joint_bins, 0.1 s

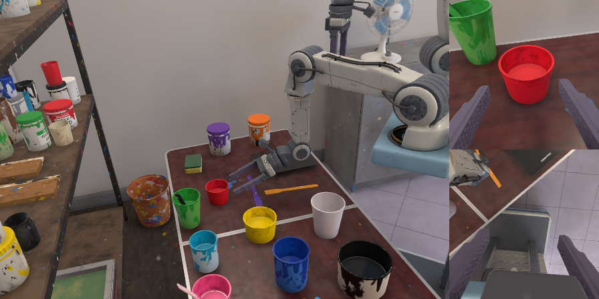R joints -27 -1 116 0 66 27, 556 -46 1102, 0 0 -100, 0 -100 0, 80. L joints -15 78 103 -126 66 2, 795 234 743, 70 58 -41, 64 -77 2, 80. Torso joints 704. Camera 209 1105 1478, 50 -71 -50, -84 -53 -9

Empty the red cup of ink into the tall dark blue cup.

128 128 128 128 128 128 255 128 128 128 128 128 128 255 128
